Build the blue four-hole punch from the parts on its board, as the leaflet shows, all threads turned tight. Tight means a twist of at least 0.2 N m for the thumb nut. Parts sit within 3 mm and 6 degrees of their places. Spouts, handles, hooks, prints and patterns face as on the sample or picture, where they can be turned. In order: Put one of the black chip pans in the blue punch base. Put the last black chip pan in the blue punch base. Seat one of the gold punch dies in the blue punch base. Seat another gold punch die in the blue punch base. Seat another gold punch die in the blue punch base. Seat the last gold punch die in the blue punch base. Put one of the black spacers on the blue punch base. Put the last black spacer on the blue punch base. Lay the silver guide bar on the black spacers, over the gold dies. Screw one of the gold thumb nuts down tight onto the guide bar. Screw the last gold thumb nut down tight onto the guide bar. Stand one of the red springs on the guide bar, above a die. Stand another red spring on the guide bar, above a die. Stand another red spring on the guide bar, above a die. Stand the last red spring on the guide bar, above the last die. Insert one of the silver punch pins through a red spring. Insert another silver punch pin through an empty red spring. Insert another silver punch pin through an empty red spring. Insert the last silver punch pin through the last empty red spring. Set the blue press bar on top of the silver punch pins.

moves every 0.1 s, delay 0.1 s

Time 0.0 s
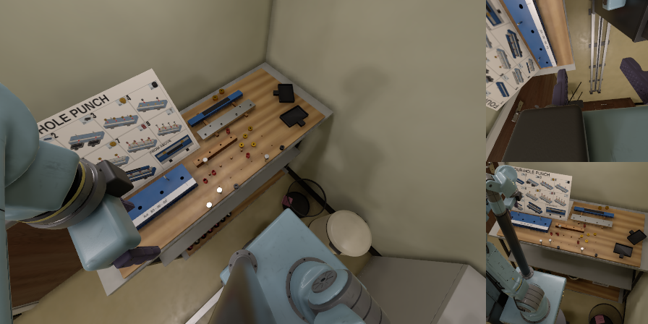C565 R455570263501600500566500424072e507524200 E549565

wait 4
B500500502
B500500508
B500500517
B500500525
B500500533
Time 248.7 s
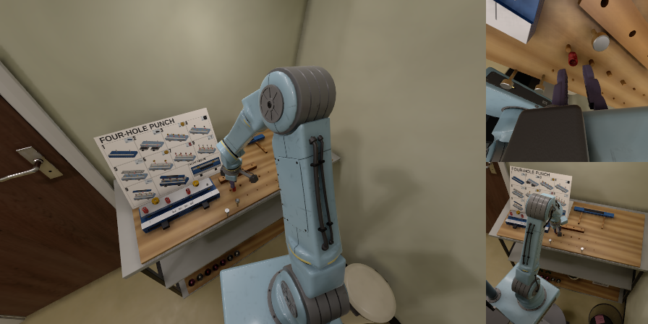C545 R489645361500600500524500597022e521532320 E488545

R500500500500499500500
hold
hold
R500507500
R501515500
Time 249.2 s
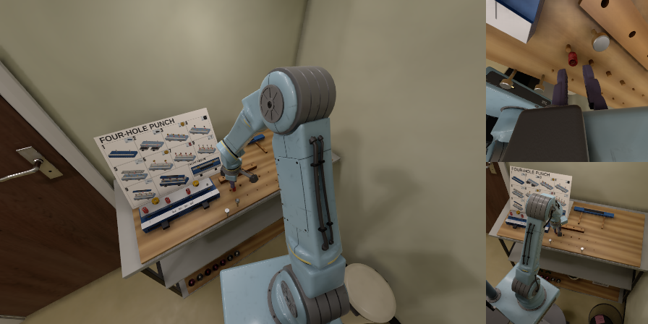C545 R490645361500600500523500597022e521532320 E488545

R501518500
R500517500
R500512500
R500507500
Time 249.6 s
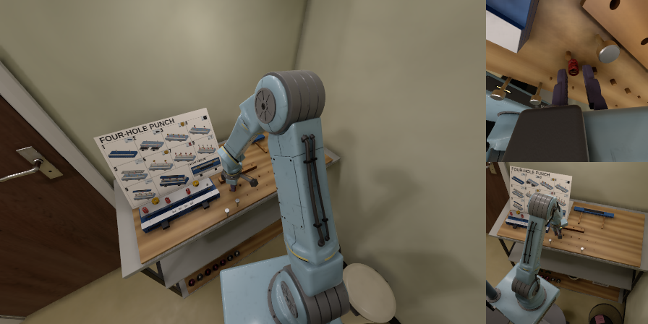C545 R490652361500600500523500597022e518535324 E488545

hold
hold
R500500500500500500478
hold
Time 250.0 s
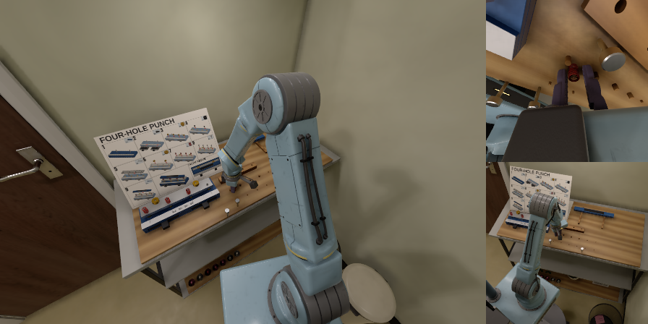C545 R490654361500600500523500597022e518536325 E488545

hold
hold
hold
hold
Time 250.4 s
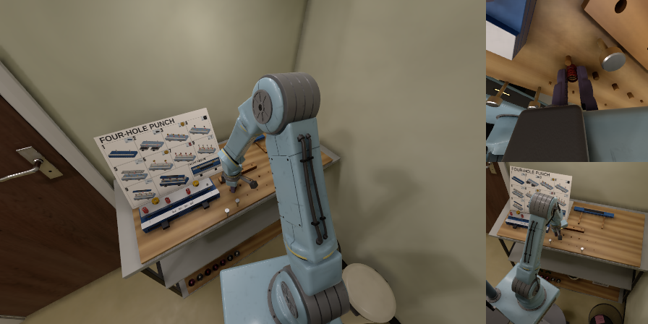C545 R490654361500600500523500597014e518536325 E488545

hold
hold
R500494500
R500486500500501500500
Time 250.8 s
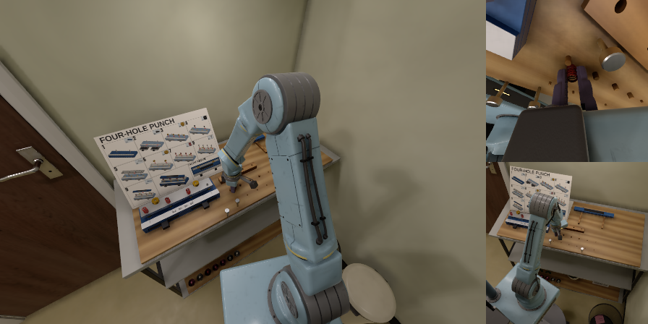C545 R490654361500600499523501597014e518536325 E488545

R498475500500503500500
R493467500500506500500
R481468500500514500500
R470477499500522500500
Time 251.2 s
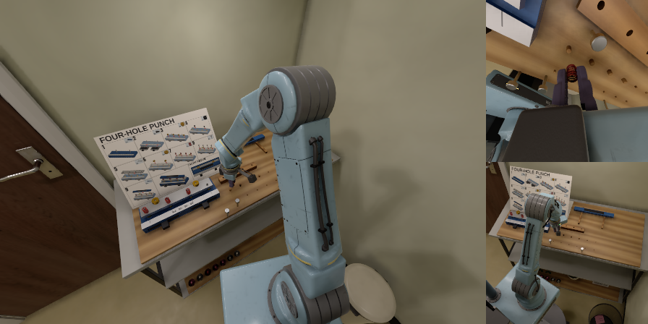C545 R486640361500600500535500594014e519531317 E488545

R465487499500526499500
R466492498500528499500
R467496499500527500500
R469497499500524500500
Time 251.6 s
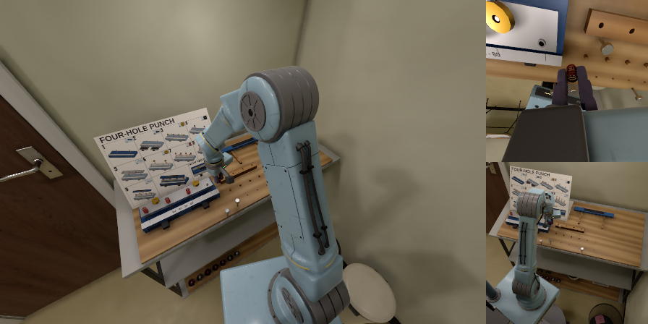C545 R473636361500600500565500576014e512531315 E488545

R474497499500520500500
R480498499500516500500
R487500500500510501500
R493502500500505501500
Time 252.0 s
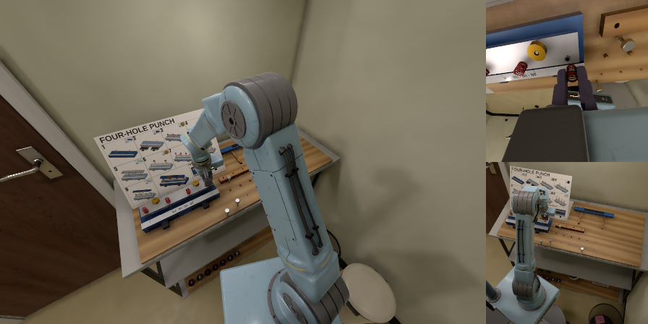C545 R462635360500600500584500555014e505533314 E488545

R497502500500502500500
hold
hold
hold
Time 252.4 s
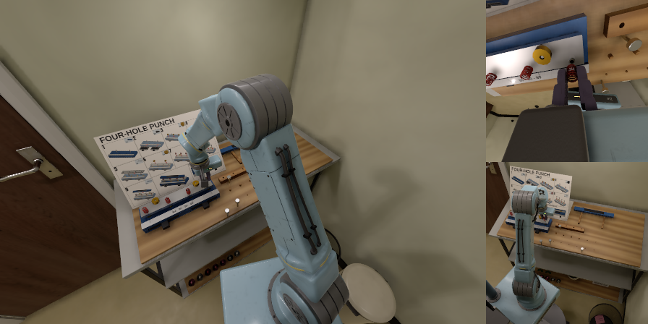C545 R461636360500600500585500552014e503534314 E488545

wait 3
R501504499504500502500
R502507498508500505500
R502508498509500506500
R501507499508500505500
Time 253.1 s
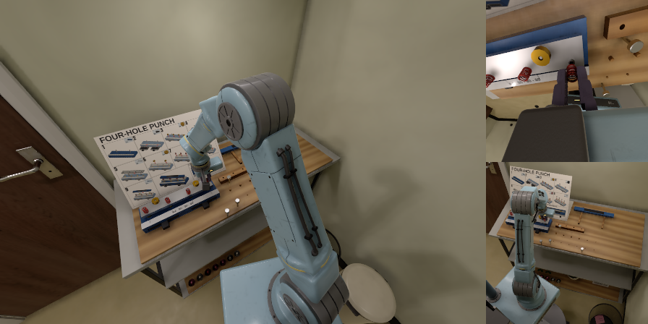C545 R462637360496600506585500552014e504533312 E488545

R499505500
R499503501
R499502502
R499501502
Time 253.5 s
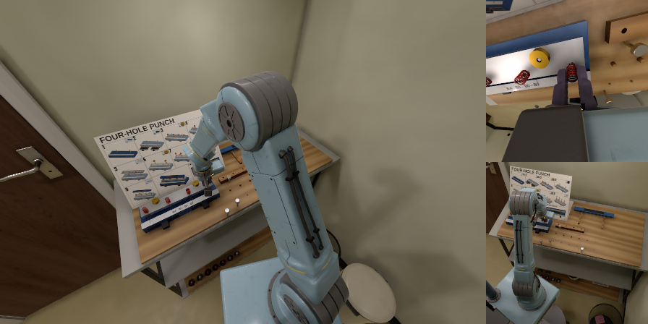C545 R462640360492599513585500552014e504532311 E488545

R499501502497500498500
R499502501493500496500
R500502500491500495500
R500502500492500495500
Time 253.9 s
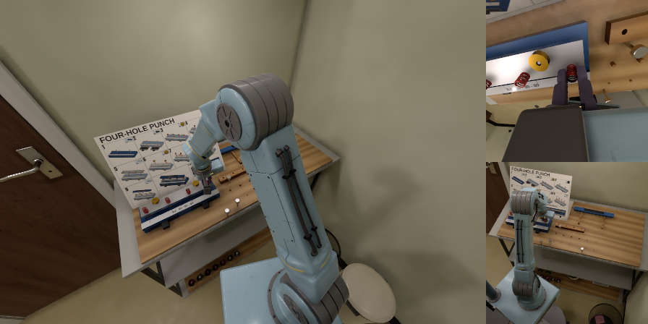C545 R461640361496600506585500552014e503535314 E488545

R500501500495500497500
hold
hold
R500501500500500500510
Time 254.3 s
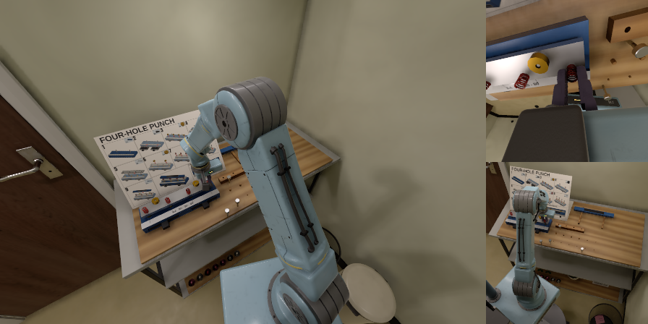C545 R461641361500600500585500552014e502536316 E488545

R500501500500500500508
hold
hold
hold
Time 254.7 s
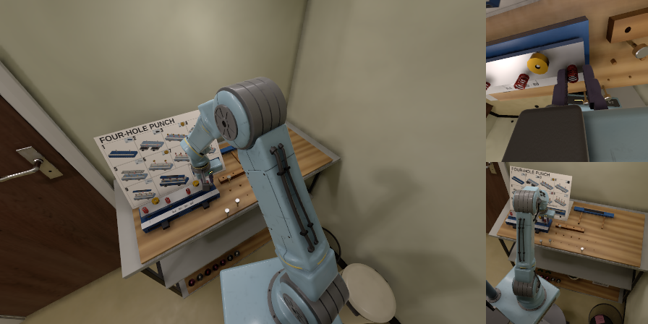C545 R461641361500600500585500552022e502536316 E488545

hold
R500499499
R499497499
R499492499
R499484500
R501471501
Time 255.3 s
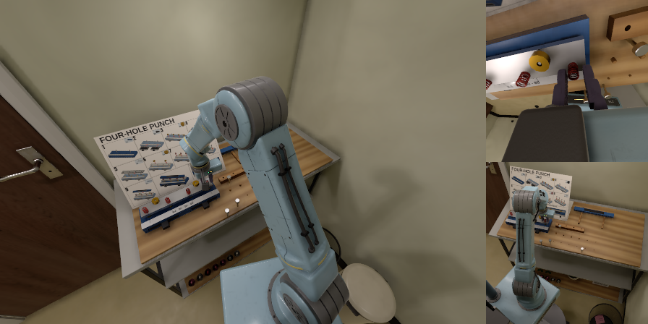C545 R461638360500600500585500552022e503535314 E488545

R504463503
R517476510
R530496518500500499503
R536514522
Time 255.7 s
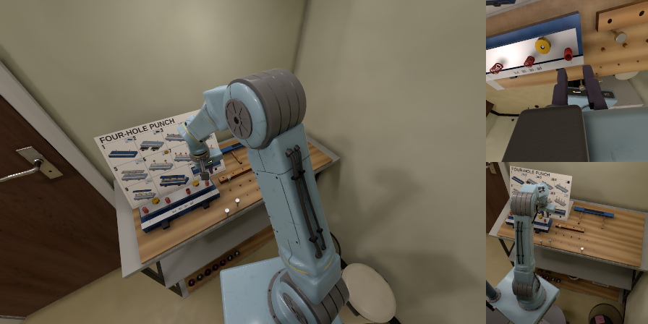C545 R464627362500600500585500552022e508531311 E488545

R534523520
R529524517
R523520513
R514515507
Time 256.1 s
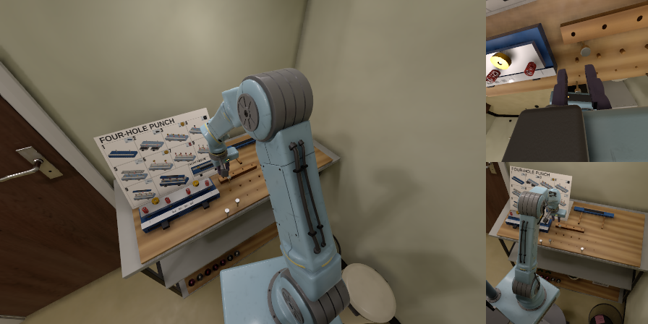C545 R478635371500600500585500552025e512533317 E488545

R506511503
R502505501
hold
hold
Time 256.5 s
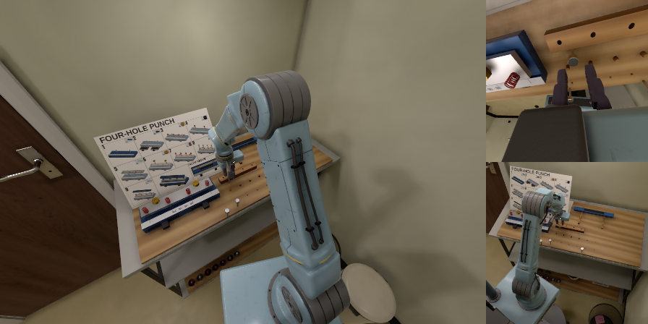C545 R482640373500600500585500552025e512535321 E488545

R500500500
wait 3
R500507500
R500513500
R500516500
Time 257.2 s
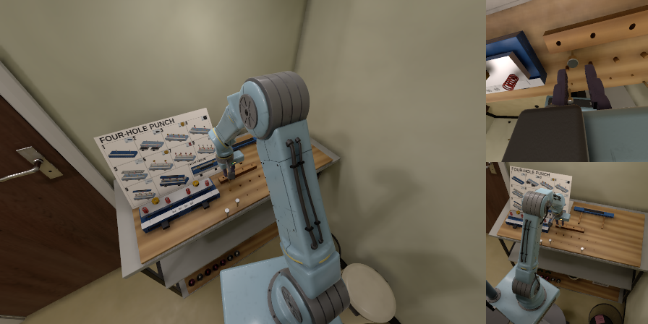C545 R482642373501600500585499552025e511536322 E488545

R500516500
R500511501500500501500
R500505500
R500501500
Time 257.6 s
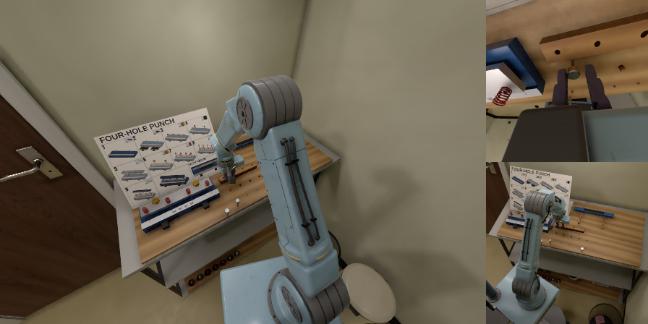C545 R483647373500600500585500552025e511538325 E488545

hold
R500500500500500500475
hold
hold
hold
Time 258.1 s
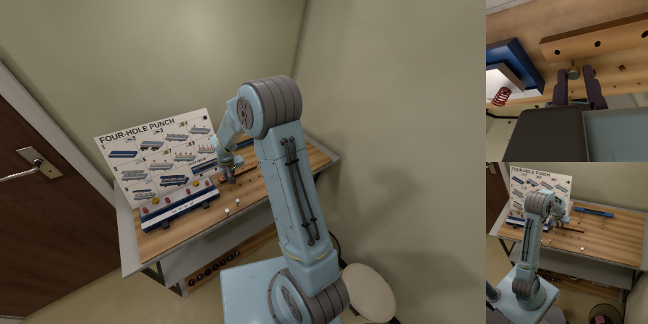C545 R482647373500600500585500552017e511538325 E488545

hold
hold
hold
hold
